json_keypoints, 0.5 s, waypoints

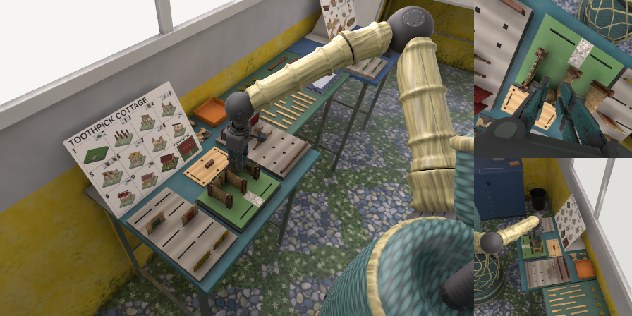R 653 -167 130, 0 -1 -100, -32 95 -1, 22. Camera 193 370 890, 45 -52 -72, -74 -68 3
{"arm": {"points": [652.4, -165.6, 249.8, 659.2, -186.9, 130.1, 645.9, -147.0, 129.6]}}

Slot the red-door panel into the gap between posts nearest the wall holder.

{"arm": {"points": [656.3, -67.8, 259.8, 673.6, -80.5, 139.9, 639.4, -56.1, 139.7]}}
